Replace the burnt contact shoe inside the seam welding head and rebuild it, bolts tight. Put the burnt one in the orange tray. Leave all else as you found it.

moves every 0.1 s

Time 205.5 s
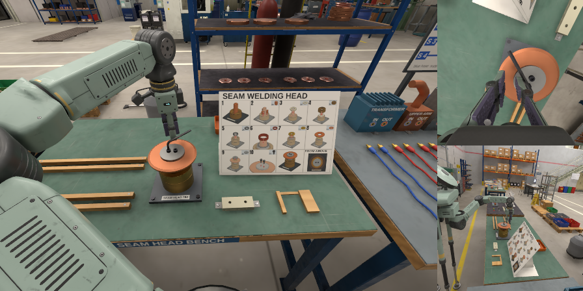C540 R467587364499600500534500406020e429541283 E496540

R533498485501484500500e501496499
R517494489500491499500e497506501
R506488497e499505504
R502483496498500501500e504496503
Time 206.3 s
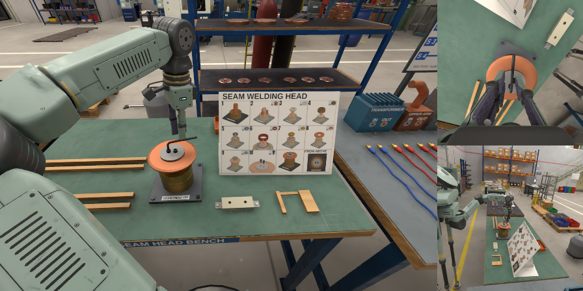C540 R473580358492600497545501411020e432537284 E496540

R499501498
hold
hold
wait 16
R501510500501503501500
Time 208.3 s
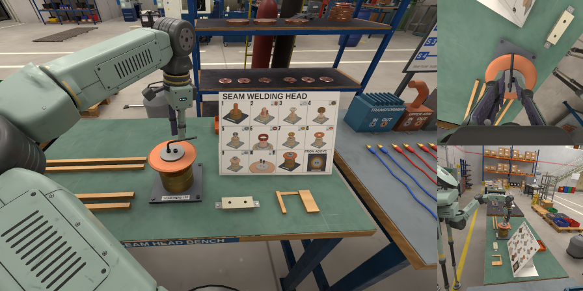C540 R473581358492600496545500411020e432536284 E496540

R501518499501506502480
R500514499500505502500
R500504500500502501500
hold
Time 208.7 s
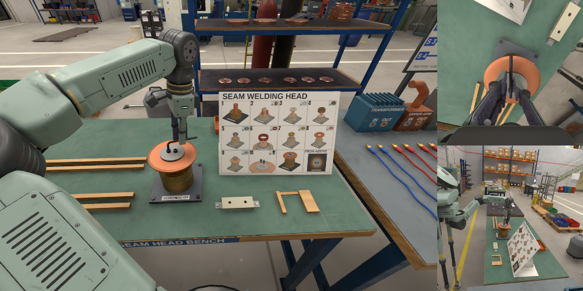C540 R473585358490599497539501408009e431538284 E496540

hold
R500500500
hold
hold
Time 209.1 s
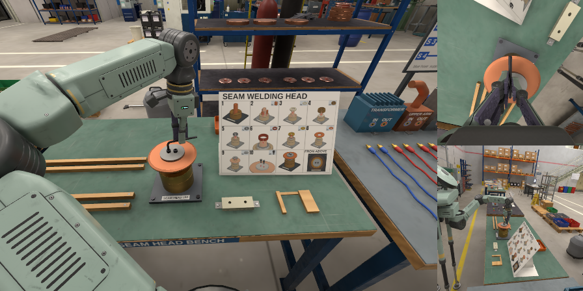C540 R473585358490599497539502408005e431538284 E496540

R500500499500502500500
R501500496500511499500
R501499492499521498500
R501499488499534497500
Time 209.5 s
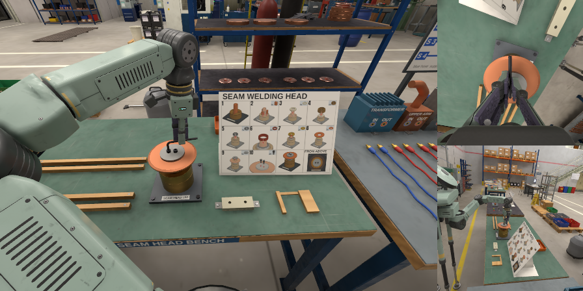C540 R473585356491600499526501403005e429539282 E496540

R499499484499544497500e485520491
R496499483499548497500
R494499484498549497500
R491500486497549498500e491510490
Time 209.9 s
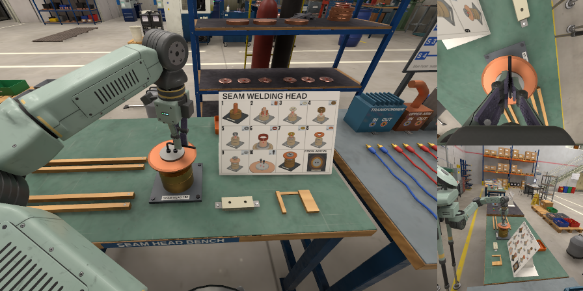C540 R472584349498600502462501408005e422548278 E496540

R489500488497549498500e493506489
R486500490498549499500e494500486
R485500492499549500500e494502488
R483500494499550501500e496499488
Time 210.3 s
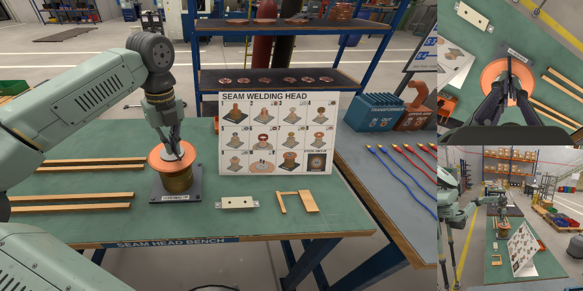C540 R468585344501600501412501453006e419549272 E496540

R482500497499550501500e496502491
R481500500500549501500e498499492
R481500503500548501500e498500494
R484500505500539501500e499500497
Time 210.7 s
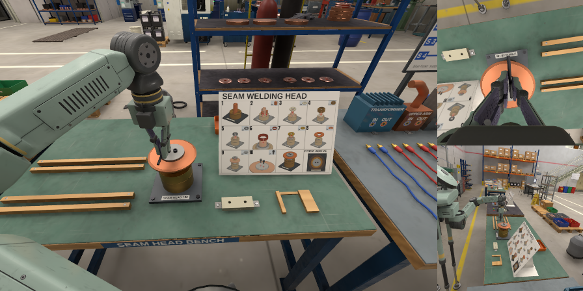C540 R461584343501600500402501519007e418549268 E496540

R488500506501529501500e501493496
R491500505501517501500e502492497
Re501497499
hold
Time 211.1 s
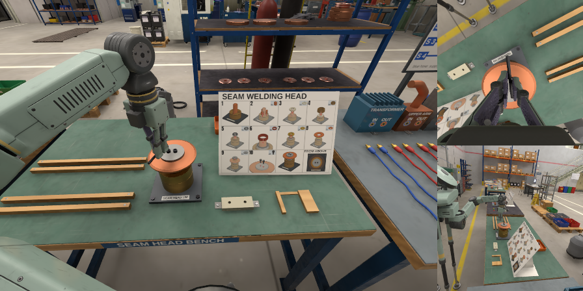C540 R459584344502600499409502542008e418548267 E496540

R495500504501503502500
hold
R494500505501506501500
R493500505501509501500
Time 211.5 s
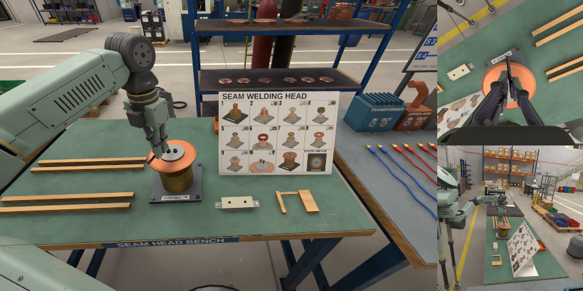C540 R459584344501600499410502544008e418548267 E496540

hold
hold
hold
R494500505501506501500
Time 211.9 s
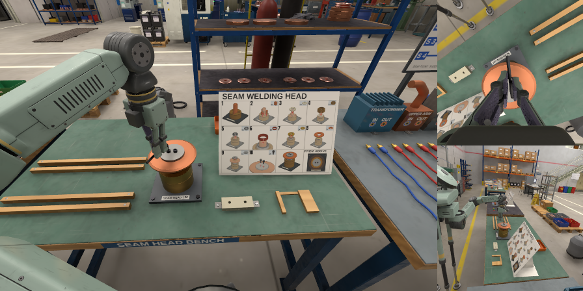C540 R459584344501600499412502547008e418548267 E496540

R494500506501509501500
R494500505501508502500
R495500505
hold
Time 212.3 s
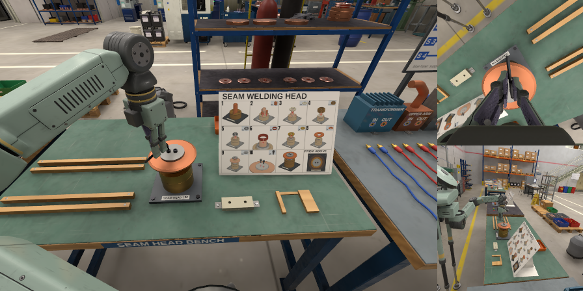C540 R458584344501600499415501553008e418549268 E496540

hold
R495500505501506501500
R494500506501509501500
R494500506
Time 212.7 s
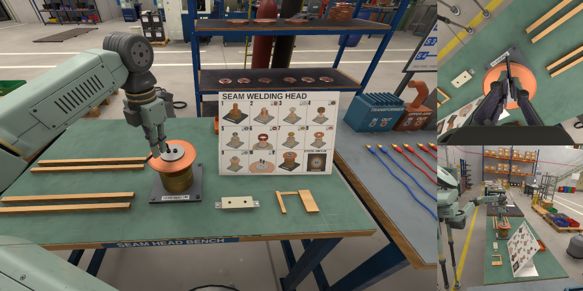C540 R458584344501600499418501557008e418549268 E496540

hold
R495500505502503501500
hold
hold
R494500506502506501500
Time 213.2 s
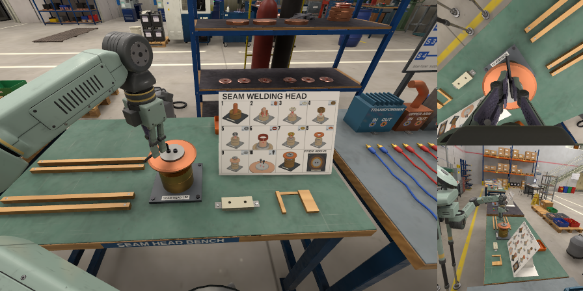C540 R458584344501600499419502558008e418550268 E496540

R494500507502509501500
hold
R495500506502505502500
hold
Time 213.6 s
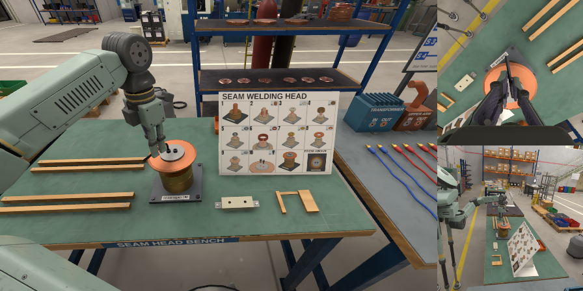C540 R457584345501600499422501563009e418550268 E496540

hold
R499500503501489501500
R502500501501477501510
R503500500501482501511
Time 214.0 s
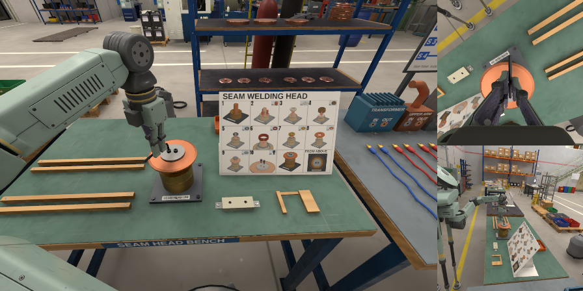C540 R458584344501600499411501545007e418548267 E496540

R502499501501494501500
hold
R500500500
hold
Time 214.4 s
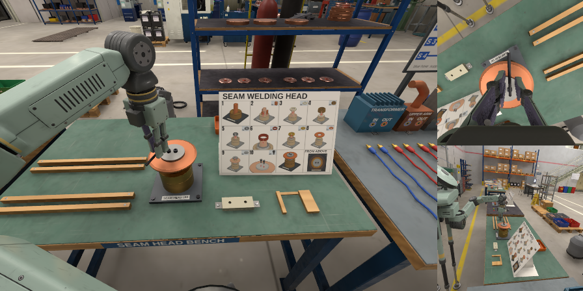C540 R458584344500600500410500544018e419547267 E496540

R500500500500500499500
R499500500498500492500
R497501499495501483500
R495502498492501475500e493517496
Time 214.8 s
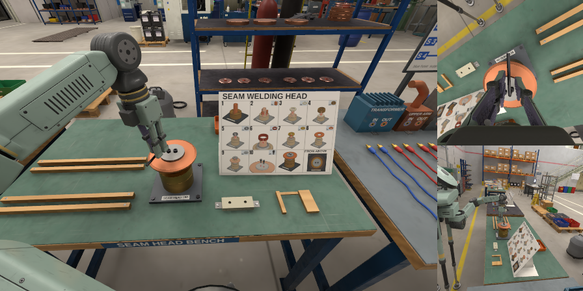C540 R458585344516599495412517544018e417551267 E496540

R494502497490501469500e495512496
R494501497489502467500e496514501
R495502498488502467500e498516509
R497504500487502468500e499524515
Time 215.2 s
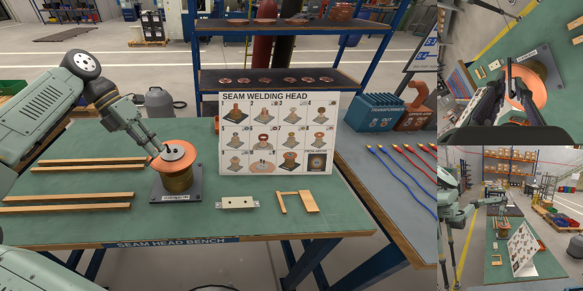C540 R455585343559578478432562538018e415557268 E496540

R498504499486502469500
R499504499488503475500
R499503500492502484482
R500501500496501492500
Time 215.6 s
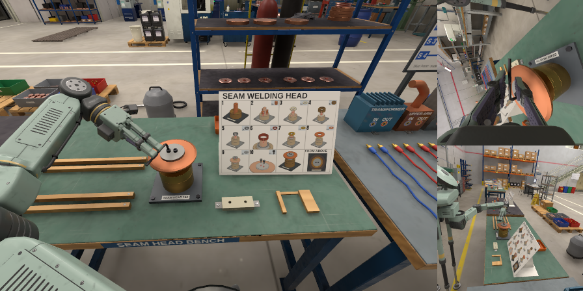C540 R455586343579551467457586529016e415569274 E496540

hold
hold
hold
R500500499500500500500
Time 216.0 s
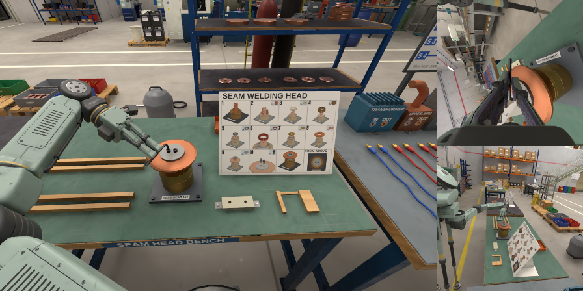C540 R455586343580550466458586528006e416570275 E496540

hold
hold
R500497500
R500495499
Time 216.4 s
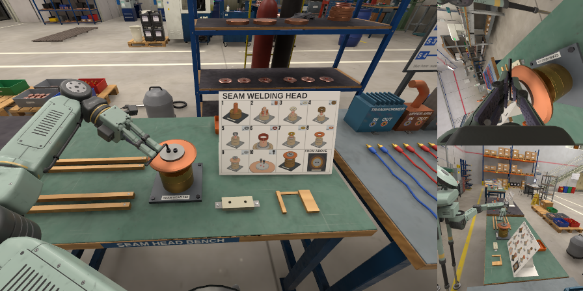C540 R455586343579550466457586528006e416570275 E496540

R500492499e500492500
R502488498502501499500e501488499
R518485498506503503500
R536484497510506508500
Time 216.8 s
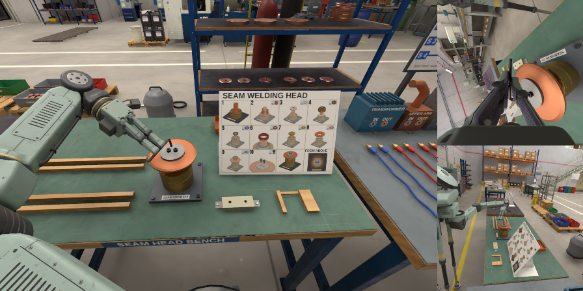C540 R460580342577555467456583534006e416565274 E496540

R548490493514509510500
R553501489515509511500
R556507487516509511500
R556508487516509511500e502483495
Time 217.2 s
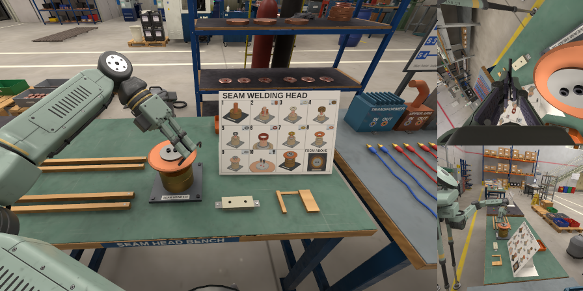C540 R483581337562573471450565557006e417559272 E496540

R557508486517509511500
R555509487517509511500
R555512488517510512500
R554514489518511512500
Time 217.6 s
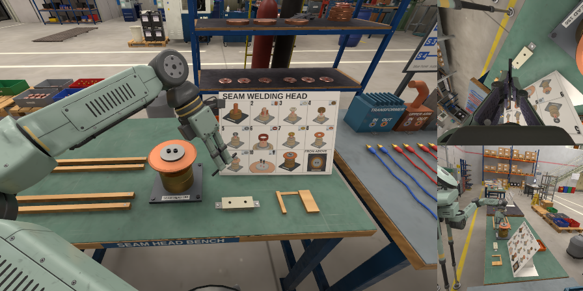C540 R506586331544588483451539578006e420550274 E496540

R555518491519511513500e517487526
R554521492520512514500e520496536
R552524494521512514500e525500543
R551527495523513515500e534499549
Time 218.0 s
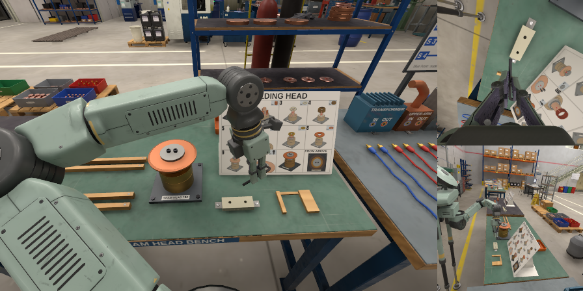C540 R528595328523597505462504592006e429546288 E496540

R549529496523513515500e544506556
R550531497523514516500e556507560
R552532497524514516500e569506559
R550531497524513515500e578509553
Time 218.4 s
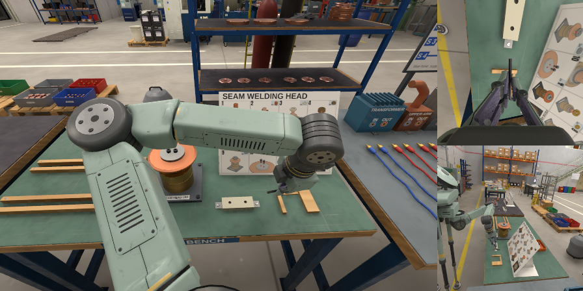C540 R549609326504594535484466593006e453548312 E496540

R540530497519511512500e568508538
R529532498514508509500e556503524
R515531500507504504500e532504512
R505527500e512511507
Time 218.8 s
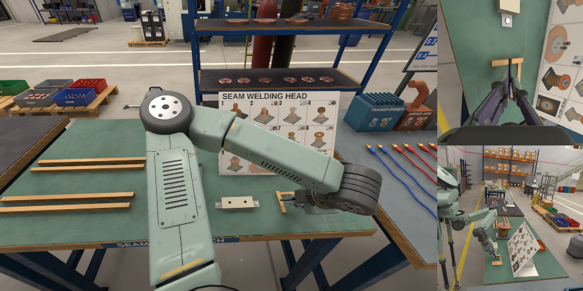C540 R559622326498587550497450587006e476550324 E496540

R500522500500500500500
R499516500500500500510
R500508500500500500509
hold
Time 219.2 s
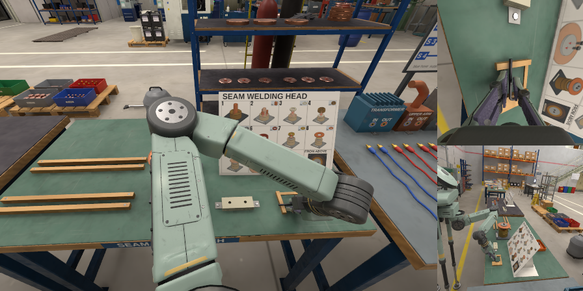C540 R559627326499587550497450587014e478554325 E496540

hold
hold
hold
R500488494
R500474488500500500540
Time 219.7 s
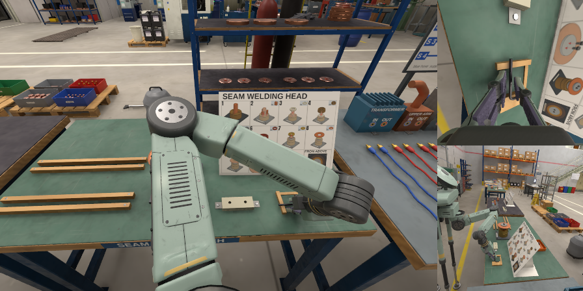C540 R559626324499587550497450587015e478553325 E496540

R500458486500500500540
R501449488500500500540
R500443490500500500540
R500442491e497479489
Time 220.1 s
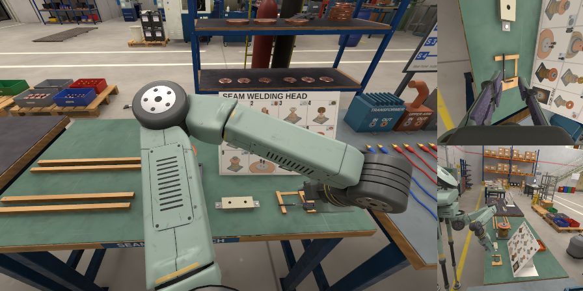C540 R560605319499587550497450586036e476543321 E496540

R500453492
R501465494
R501483498
R500493500
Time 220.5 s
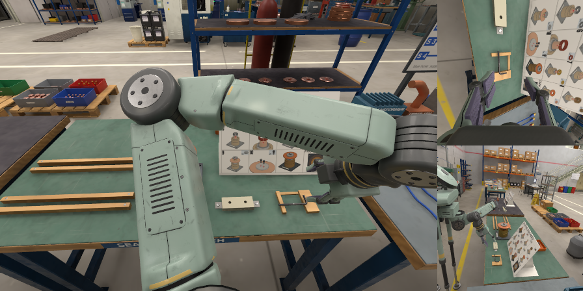C540 R560590317499587550498450587060e476538318 E496540

hold
R500500500
hold
hold
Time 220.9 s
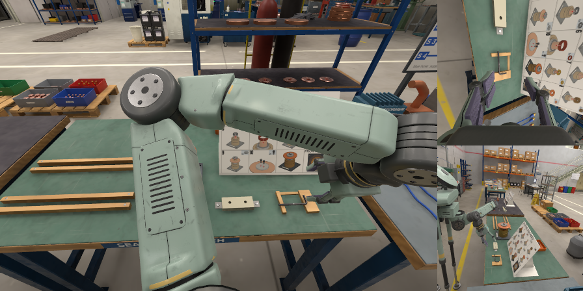C540 R560589317499587550498450587060e476538318 E496540

hold
hold
hold
hold
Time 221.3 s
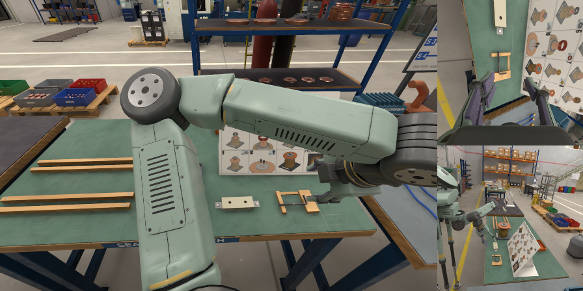C540 R560589317499587550497450587060e476538318 E496540

hold
hold
hold
hold
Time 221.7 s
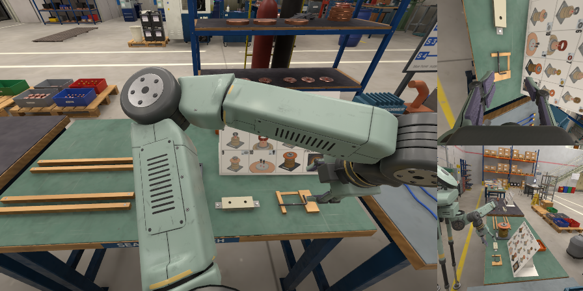C540 R560589317499587550497450587060e476538318 E496540

done
